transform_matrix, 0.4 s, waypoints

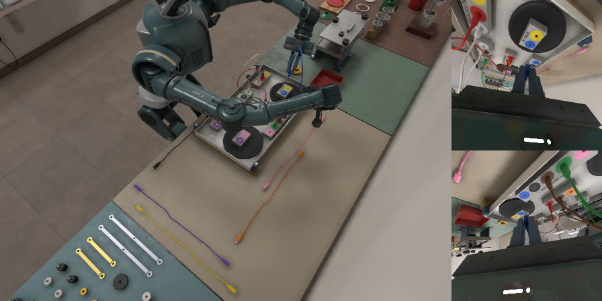R 531 -80 153, -39 49 -77, -78 -62 0, 9. L 477 72 156, -7 -63 -77, 99 -11 0, 9. Base. Camera 482 -814 924, -16 49 -86, 95 30 0
right matrix: 0.482 -0.782 -0.394 0.531 -0.606 -0.623 0.495 -0.080 -0.633 0.001 -0.774 0.153; gripper: 0.009
left matrix: 0.080 0.994 -0.072 0.477 0.767 -0.108 -0.632 0.072 -0.636 -0.005 -0.771 0.156; gripper: 0.009
base: 0.000 0.000 0.000

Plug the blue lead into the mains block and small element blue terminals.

right matrix: 0.487 -0.771 -0.409 0.516 -0.592 -0.636 0.495 -0.062 -0.642 0.001 -0.766 0.118; gripper: 0.000
left matrix: 0.068 0.996 -0.062 0.475 0.757 -0.092 -0.647 0.049 -0.650 -0.003 -0.760 0.118; gripper: 0.000
